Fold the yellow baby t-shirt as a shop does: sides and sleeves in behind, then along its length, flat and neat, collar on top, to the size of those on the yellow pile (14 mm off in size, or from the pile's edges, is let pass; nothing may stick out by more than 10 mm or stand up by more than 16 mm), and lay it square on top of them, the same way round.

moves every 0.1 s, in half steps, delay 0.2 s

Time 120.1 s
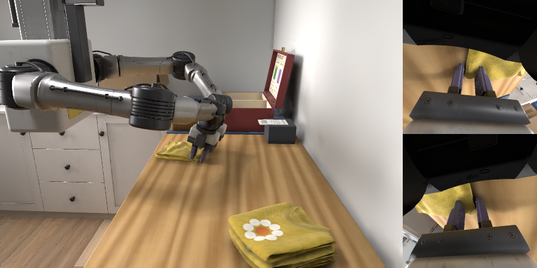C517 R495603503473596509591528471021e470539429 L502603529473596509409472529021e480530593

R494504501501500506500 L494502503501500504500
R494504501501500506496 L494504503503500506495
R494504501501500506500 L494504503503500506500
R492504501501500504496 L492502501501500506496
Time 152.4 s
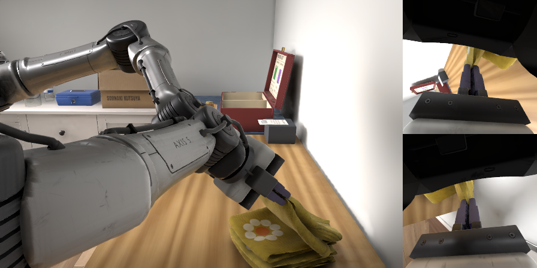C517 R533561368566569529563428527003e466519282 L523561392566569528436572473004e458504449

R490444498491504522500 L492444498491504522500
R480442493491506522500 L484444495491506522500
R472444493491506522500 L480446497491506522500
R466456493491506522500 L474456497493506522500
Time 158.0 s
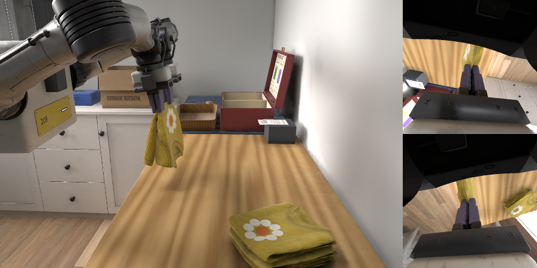C517 R471548463514599498598486485003e460493383 L475548490514599498402514515003e463497572

B502544490
B501537492
B500529494
B500521496
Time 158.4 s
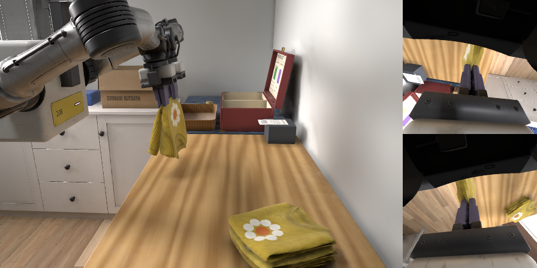C517 R472548479514599498597486482003e458493399 L477548506514599498403514518003e468497588

B501512498
hold
hold
hold
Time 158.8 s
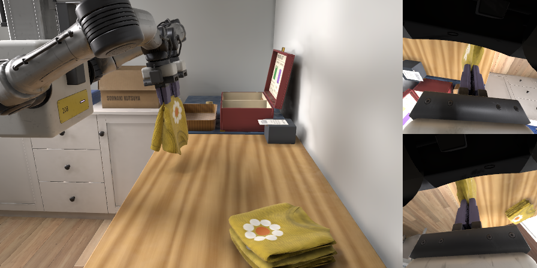C517 R473548485514599498597486481003e458493405 L478548511514599498403514519003e469497593

hold
hold
hold
hold
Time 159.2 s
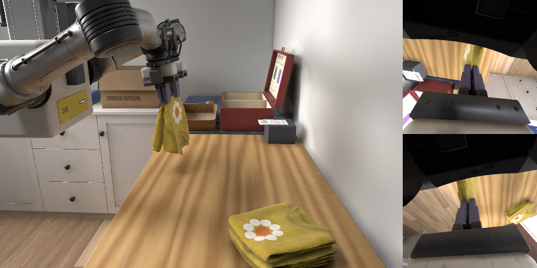C517 R472548484514599498597486481003e458493404 L478548510514599498403514519003e469497593

hold
hold
hold
hold
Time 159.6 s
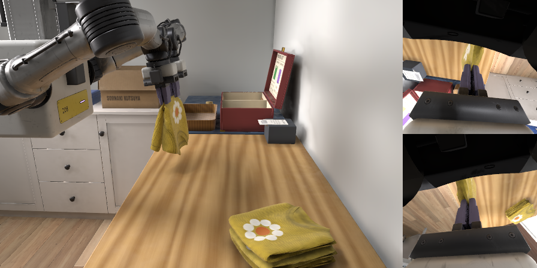C517 R472548484514599498597486481003e458493404 L478548510514599498403514519003e469497593

hold
hold
hold
hold
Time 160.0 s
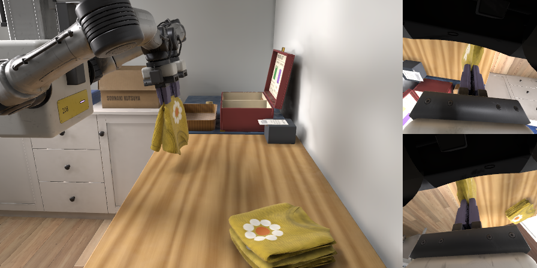C517 R472548484514599498597486481003e458493404 L478548510514599497403514519003e469497593

hold
hold
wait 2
R496500501 L496500501
R490502501500500502500 L490502501500500502500
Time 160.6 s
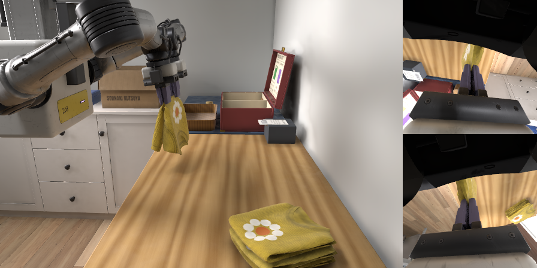C517 R472548484514599498597486481003e458493404 L478548510514599497403514519003e469497593

R488502502501500504500 L486502502501500504500
R488502504501500504500 L486502504501500504500
R486502504501500504500 L486502504501500504500
R484504502501500504500 L484504504501500504500
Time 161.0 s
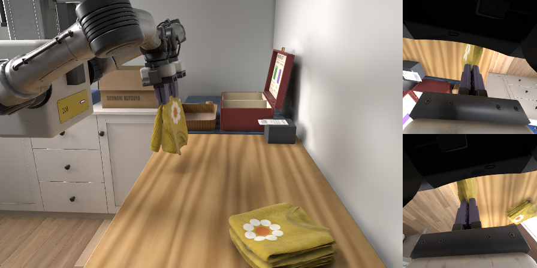C517 R470549484512599498597487481003e458494405 L475548511512599498403513519003e469497593

R482504503501500506500 L480506503501500506500
R480506503501500506500 L478506503501500506500
R477508505501500506500 L478506503501500506500
R475510506501500508500 L477508505501500508500
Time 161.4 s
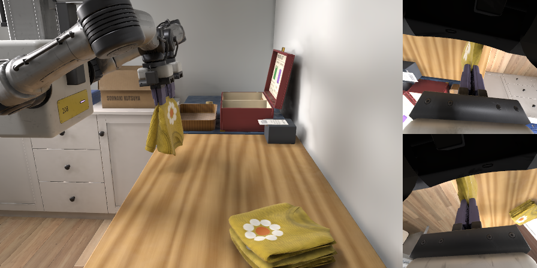C517 R467549485509600498598491481003e458494405 L472549511509600498402509519003e469498594

R474512504501500508500 L473512506503500510500
R472514504501500510500 L473514506503500510500
R470516504501500510500 L470518504501500510500
R471520506502500512500 L468522505502500512500
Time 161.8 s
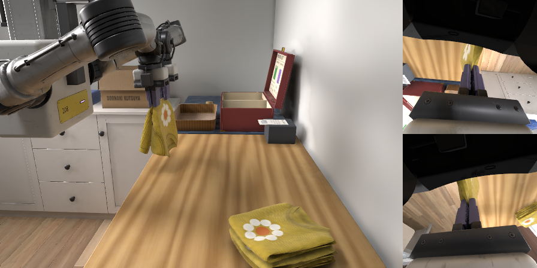C517 R462552486504600499598496481003e459496405 L467551512504600500402504519003e469499594

R471528506502500512500 L469528507502500512500
R471534506502500514500 L471532506502500512500
R482534503502500514500e508522501 L482534503502500514500e508518497
R498532500502500512500 L500534500502500514500
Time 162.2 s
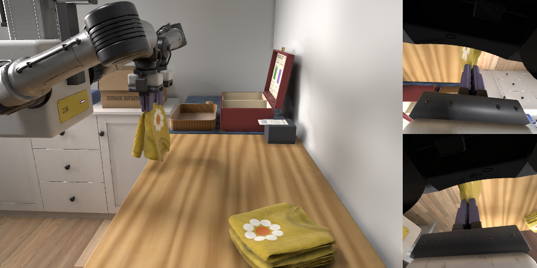C517 R456556487496600501598504481003e462500406 L460556514496600501402496518003e470503594

R521528495504500512500 L522530497502500512500
R537524493504500512500 L538524495501500510500
R549518491502500512500 L549516491503500510500
R555514490501500510500 L555514488503500510500
